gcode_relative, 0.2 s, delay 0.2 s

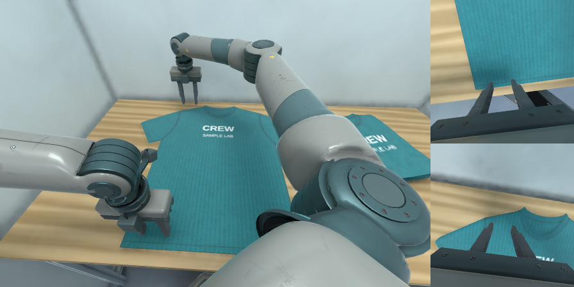R 762 -470 70, 5 -6 -100, -70 -71 0, 51. L 333 -47 69, 0 0 -100, -70 -71 0, 51. Base. Head -42 45. Camera 116 -57 537, 52 -47 -71, -67 -74 0

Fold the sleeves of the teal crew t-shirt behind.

T1 G91 G1 X0.0 Y-0.7 Z-12.4 A0.1 B0.2 C0.0 S51.0
T2 G91 G1 X-0.1 Y-0.6 Z-12.2
